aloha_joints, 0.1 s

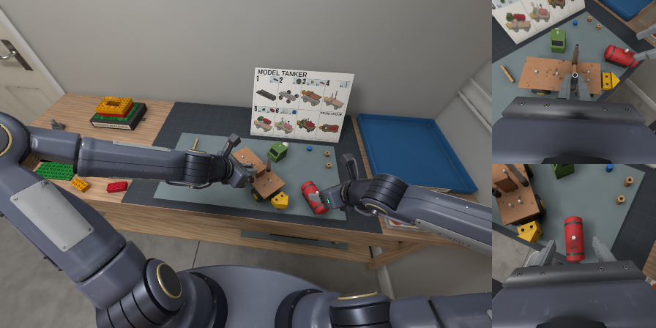R joints 74 33 85 135 99 -36 35, 401 -187 933, 48 26 -84, 48 -88 0, 72. L joints 38 33 62 131 71 -20 62, 438 42 965, 53 -53 -66, -71 -71 1, 11. Torso joints 494. Base. Camera 46 9 1500, 61 8 -79, 12 -99 0
[0.666, 0.584, 1.083, 2.287, 1.240, -0.344, 1.089, 0.10, 1.285, 0.582, 1.479, 2.359, 1.725, -0.629, 0.613, 0.66, 0.494, 0.000, 0.000, 0.000]

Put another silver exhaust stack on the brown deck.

[0.662, 0.592, 1.084, 2.286, 1.231, -0.352, 1.097, 0.00, 1.284, 0.582, 1.479, 2.359, 1.725, -0.630, 0.613, 0.66, 0.494, 0.000, 0.000, 0.000]
